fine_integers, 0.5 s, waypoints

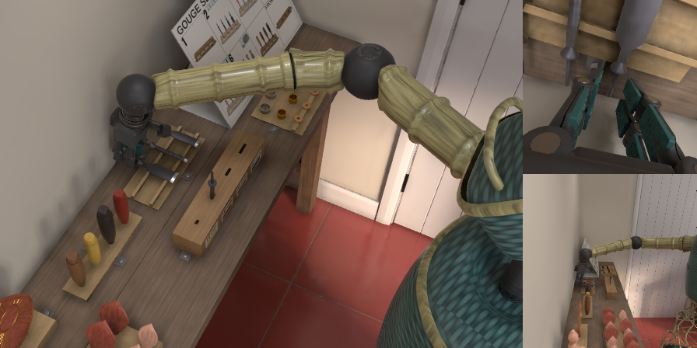R 922 82 45, 19 8 -98, -38 93 0, 30. Base. Camera -61 630 1497, 41 -41 -81, -68 -74 3
92175,8249,4514,-5624,28848,592,3000,0,0,0

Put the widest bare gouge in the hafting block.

92395,8358,3045,-5606,28784,580,3000,2,0,0
